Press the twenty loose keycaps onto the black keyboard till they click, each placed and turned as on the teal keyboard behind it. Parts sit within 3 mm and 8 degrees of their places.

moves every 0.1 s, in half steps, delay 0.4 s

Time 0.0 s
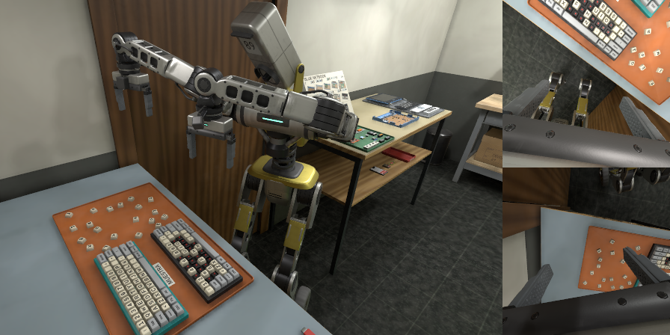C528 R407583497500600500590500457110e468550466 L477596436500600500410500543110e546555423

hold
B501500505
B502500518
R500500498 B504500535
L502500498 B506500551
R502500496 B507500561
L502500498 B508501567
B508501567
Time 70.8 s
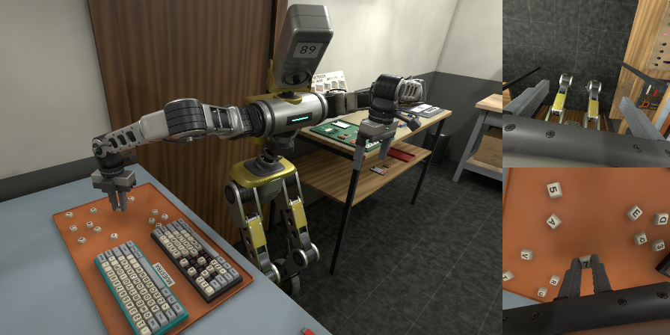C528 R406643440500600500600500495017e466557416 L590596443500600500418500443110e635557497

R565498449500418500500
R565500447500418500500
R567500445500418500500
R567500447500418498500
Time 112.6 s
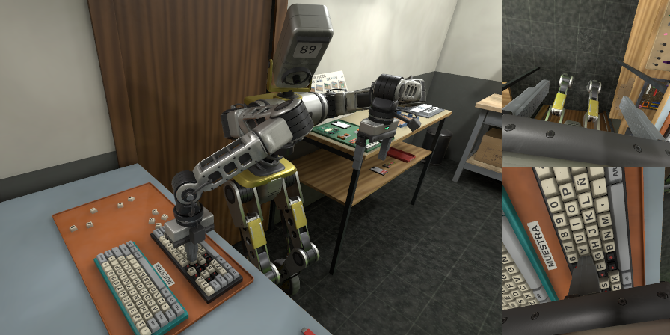C528 R468646394500600500576500565000e527558420 L590596443500600500418500443110e635557497

R500496500e498490504
R500488500
R500486502
hold
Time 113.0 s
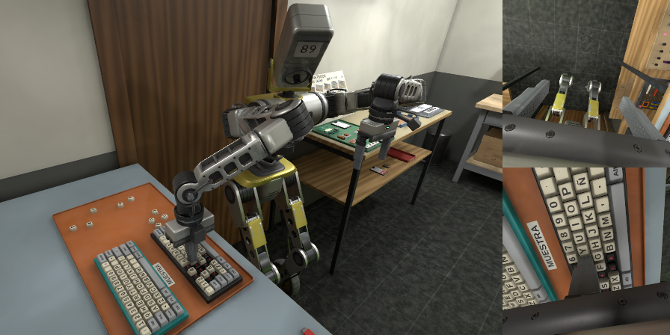C528 R468646394500600499576501565000e527558419 L591596443500600500418500443110e635557497

hold
hold
R492494504498494500525
R477488513498488500500
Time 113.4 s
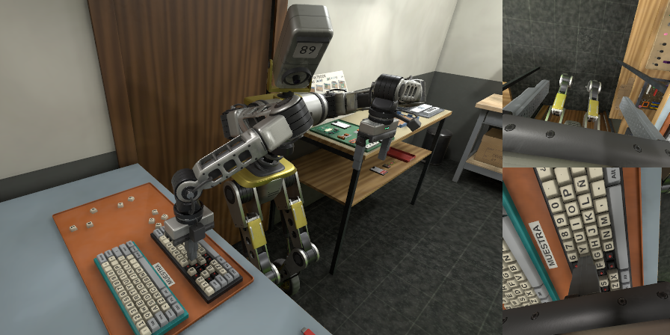C528 R468644394500600500576500565000e527556420 L590596443500600500418500443110e635557497

R450486529500474500500
R426490544500458500500
R407496555500446500500
R399498563500440500500
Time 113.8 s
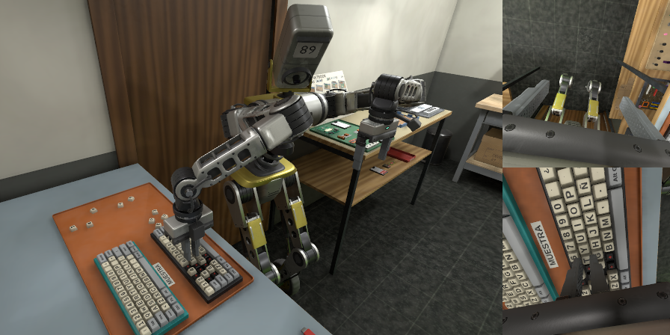C528 R467643395500600500574500567025e527556420 L590596443500600500418500443110e635557497

R394500567500438502500e397478485
R395500565500438502500e386478494
R395500565500438502500
R395500565500438500500
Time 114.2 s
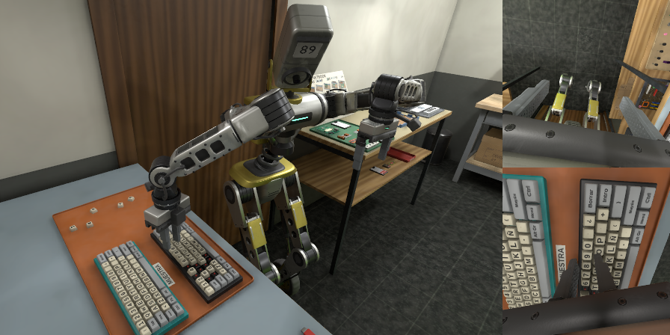C528 R453641403500600500554500584025e515551417 L590596443500600500418500443110e635557497

R395502565500438500500
R393502565500438502500
R393500565500438502500
R395500565500438502500
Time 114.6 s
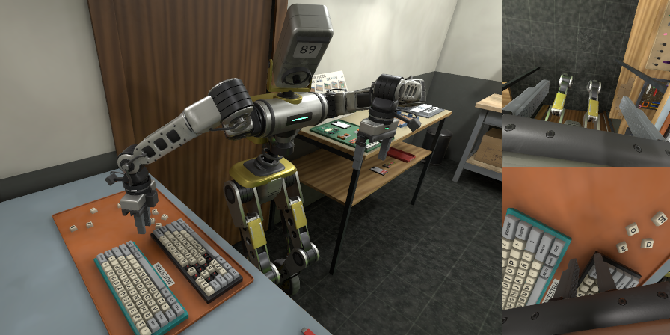C528 R428641419500600499506501600025e491547416 L590596443500600500418500443110e635557497

R395502565500440502500
R397506565500440502500
R403512559500444502500
R415518552500450502500
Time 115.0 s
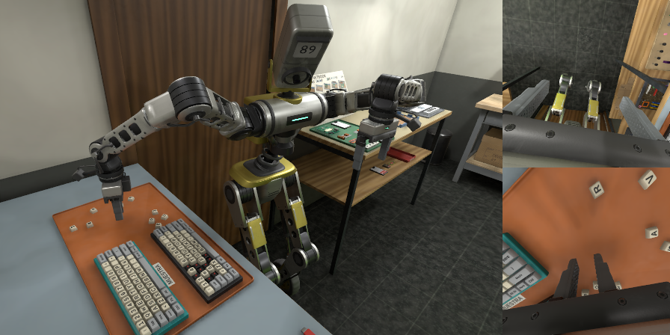C528 R405641433501600500462501592025e468548420 L590596443500600500418500443110e635557497

R442524535500466502500
R469524518500480502500
R488516505
hold
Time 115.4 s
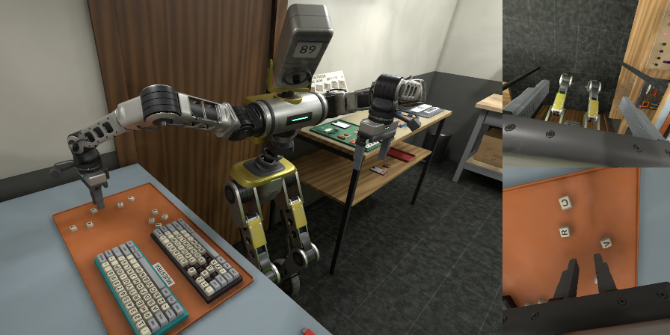C528 R384643447500600500427500569025e448554428 L590596443500600500418500443110e635557497

R500500500500500500500
hold
hold
R500516500
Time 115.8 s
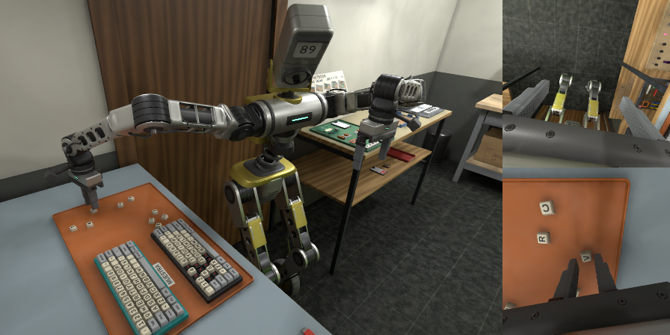C528 R378647450500600500419500558025e441561432 L590596443500600500418500443110e635557497

R500530500
R500528500
R500516498
R500508500
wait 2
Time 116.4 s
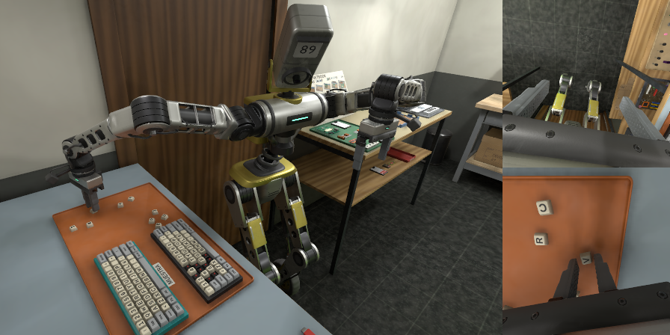C528 R378650451500600500419500558025e440563432 L590596443500600500418500443110e635557497

hold
R500500500500500500487
hold
hold
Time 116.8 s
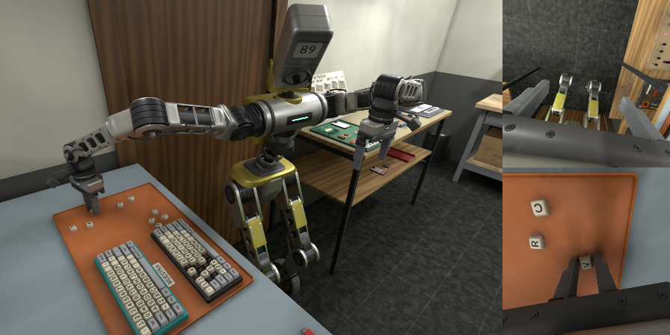C528 R378653450500600500419500558025e439564433 L590596443500600500418500443110e635557497

hold
R500500500500500500493
R500500500500500500504
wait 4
R500484500
R502468498
R508468494500504500500
R523476489500512500500
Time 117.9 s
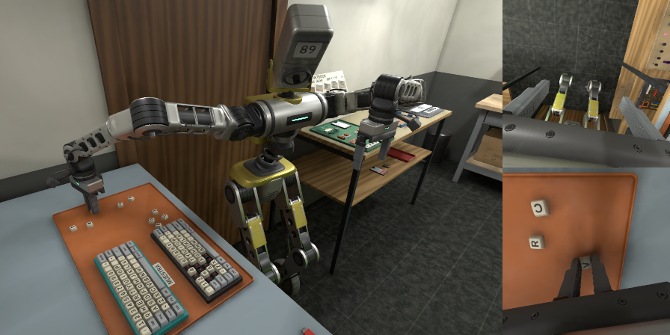C528 R378652450500600500419500558017e439563433 L590596443500600500418500443110e635557497

R551482475500526500500
R580482458500542500500
R601484447500552498500
R611486444500558498500
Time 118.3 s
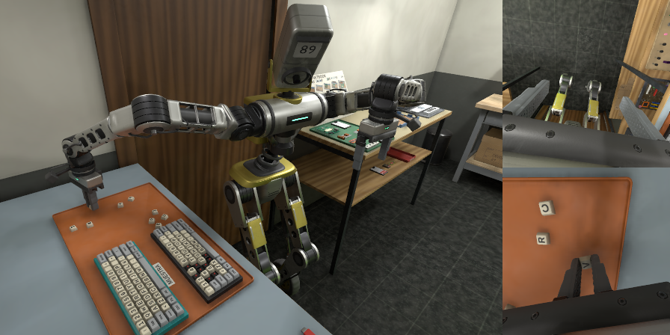C528 R379648450500600500419500559017e441561432 L590596443500600500418500443110e635557497

R615492442500560498500
R615498442500560498500
R615500442500560498500
R615500442500562498500
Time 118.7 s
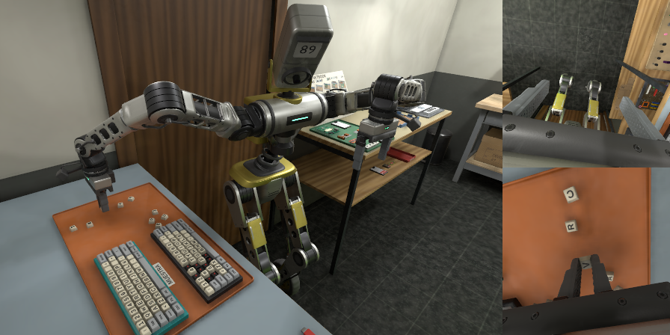C528 R391644444499600500435500576017e453551426 L590596443500600500418500443110e635557497

R615500440500562498500
R615500440500560500500
R615498442500560500500
R615498442500562498500
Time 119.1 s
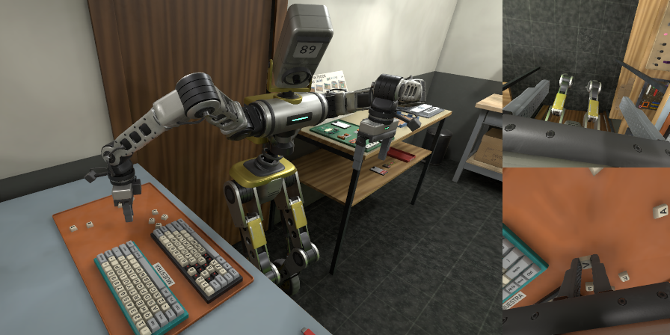C528 R418643429500600500478500598017e475545419 L590596443500600500418500443110e635557497

R615500440500562498500
R613502442500560498500
R605502445498556498500
R593502453498550498500e572516534
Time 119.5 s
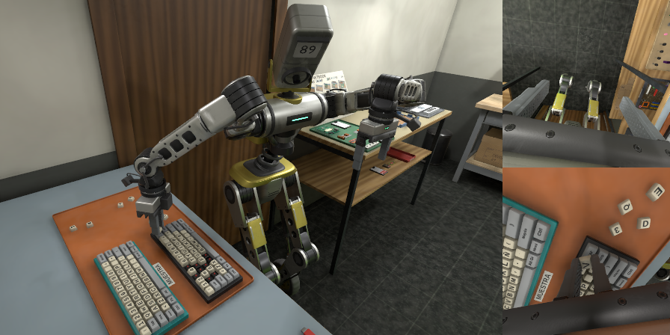C528 R440643418499600500517500598017e502546417 L590596443500600500418500443110e635557497

R564504467500536498500e545510522
R535506482500520500500
R513510491
R502510496
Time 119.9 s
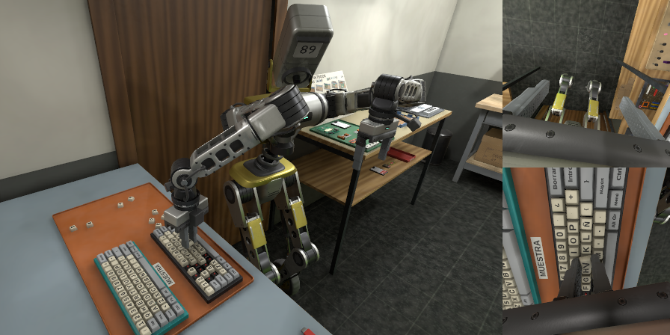C528 R467643404499600500562500579017e526551423 L590596443500600500418500443110e635557497

R498506500
hold
R500500500500502500500
R500500500
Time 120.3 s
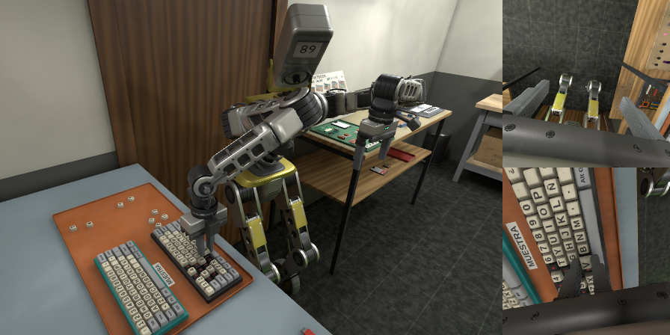C528 R476645400500600500574500567017e533553426 L590596443500600500418500443110e635557497

hold
R500500500500500500510
R500500500500500500505
hold
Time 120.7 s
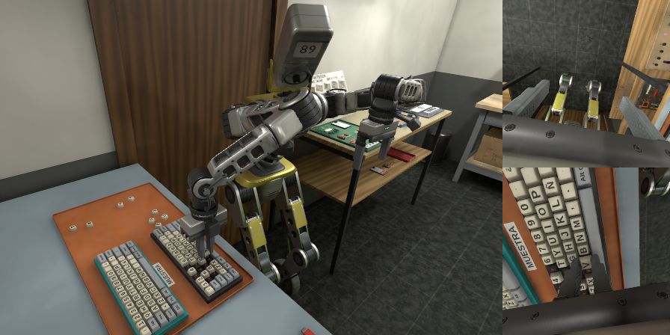C528 R476646400500600500575500566017e533553425 L590596443500600500418500443110e635557497

hold
hold
R500496500
R500494500
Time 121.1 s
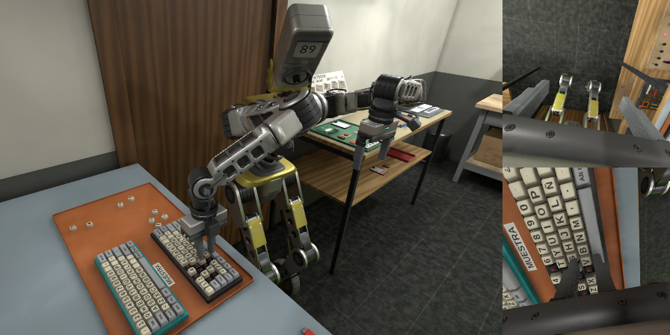C528 R476646400500600500575500566023e533553425 L590596443500600500418500443110e635557497

R500494500
hold
hold
hold
R500502500500500500478
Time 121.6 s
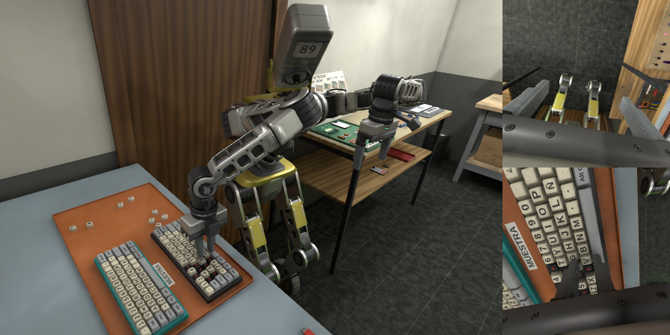C528 R476645399500600500575500566022e533553426 L590596443500600500418500443110e635557497

hold
hold
hold
R500504500
R500508500
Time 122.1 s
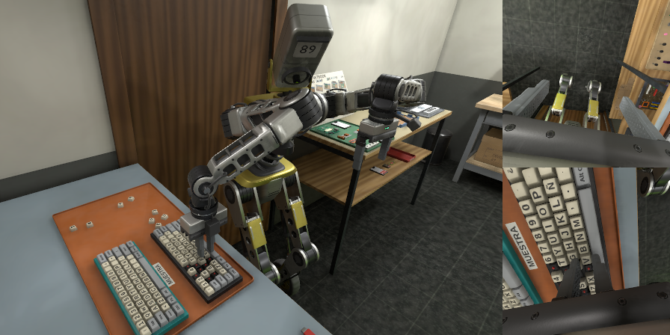C528 R476645399500600500575500566004e533553426 L590596443500600500418500443110e635557497

R500516500
R500524500
R500528500
hold
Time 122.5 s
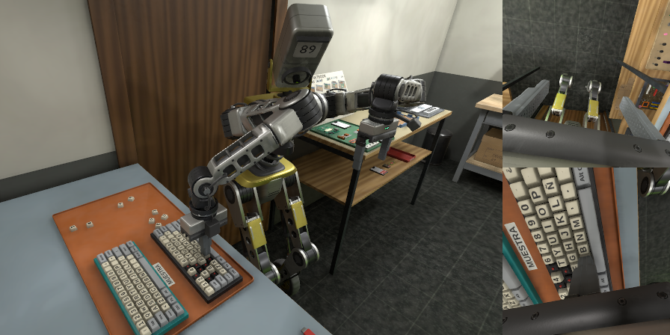C528 R476645400500600500575500566000e533553426 L590596443500600500418500443110e635557497

R500516500
R500498500
R500488500
R500486500
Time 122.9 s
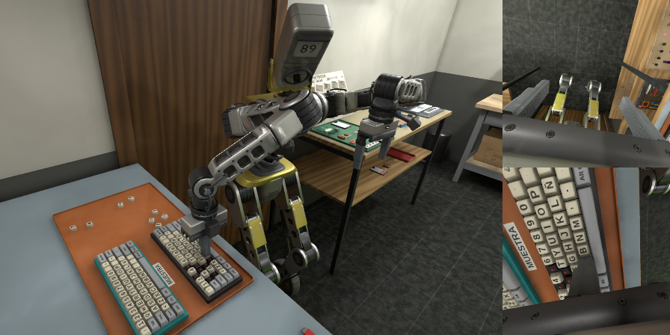C528 R476646399499600499575501566000e533554425 L591596443500600500418499443110e635557497

R500492502
hold
hold
R492494508500492500525
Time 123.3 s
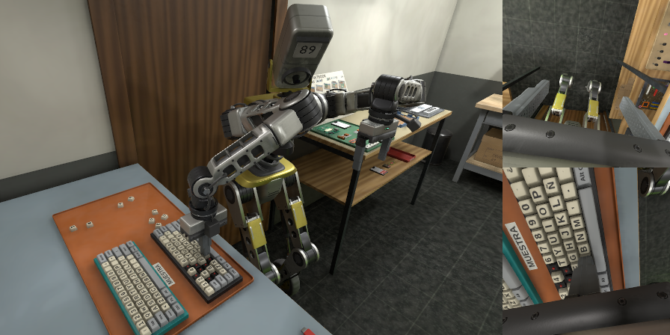C528 R476645399500600500575500566000e533553426 L590596442500600500418500443110e635557497

R481488519500482500500
R456486540500462500500e462470492
R431490562500440500500e437460485
R414496578500426500500e415458480
R405498585500418500500
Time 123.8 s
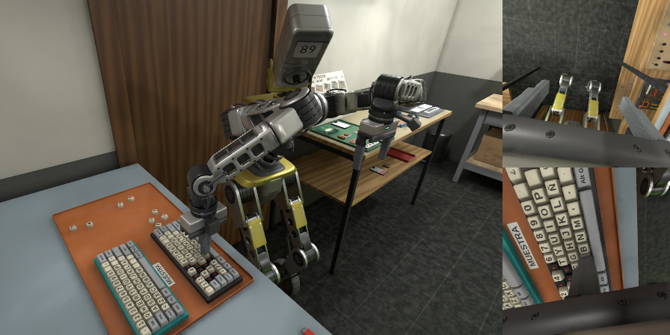C528 R476644400500600500573500568000e533552426 L590596443500600500418500443110e635557497

R403498589500414500500
R401500591500412502500
R399502591500412502500
R399502591500410502500e363474519
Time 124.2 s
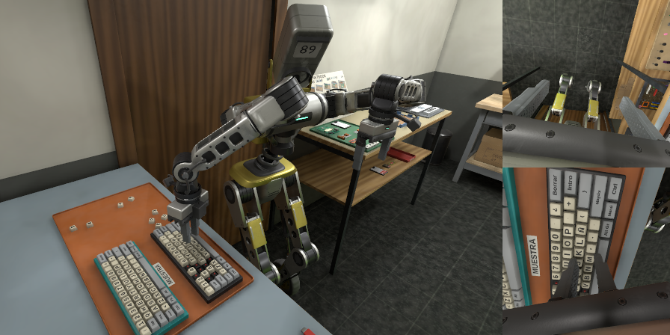C528 R465641410500600500549500587025e520545423 L590596443500600500418500443110e635557497

R399500591500410502500e366480533
R399500593500410502500
R399502593500412502500
R399506591502412502500e396524531
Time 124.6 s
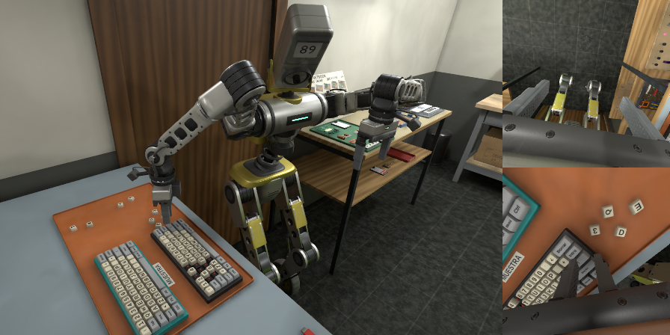C528 R444641429501600499489501599025e494538422 L590596443500600500418500443110e635557497

R405510585502418502500e411550509
R416514574500426502500e424568496
R439522551500446502500e444564493
R464524530500468502500e466550494
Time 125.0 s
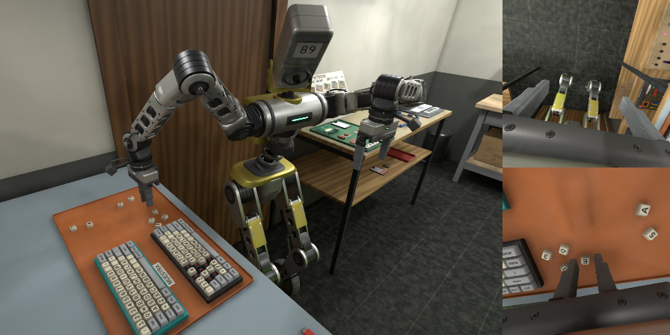C528 R421642451501600499425501566025e466535430 L590596443500600500418500443110e635557497

R485516511e484528495
R496506502500496502500
hold
hold
